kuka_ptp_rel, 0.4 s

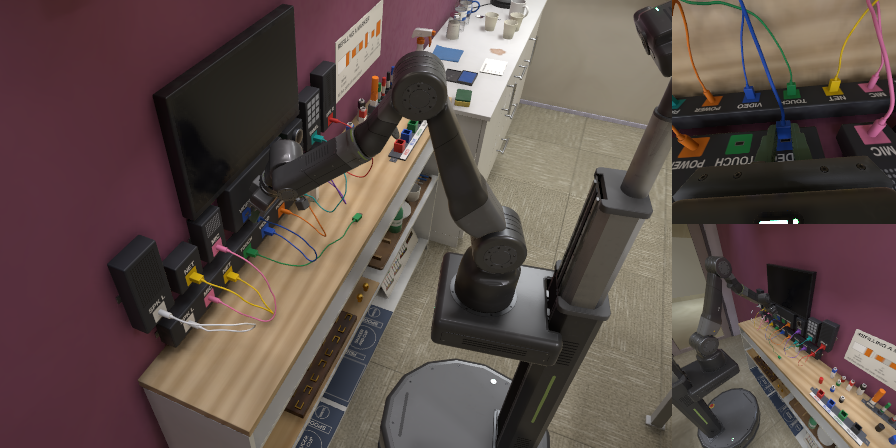R joints -9 36 89 -17 30 32, 655 -7 185, 44 -8 -89, 18 98 0, 19. Torso joints 523. Base. Camera 196 971 1113, 18 -72 -67, -97 -25 0

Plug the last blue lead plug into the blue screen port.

PTP_REL {A1 0.33, A2 1.10, A3 -1.97, A4 0.71, A5 0.78, A6 -1.04}
GRIP(0.0)
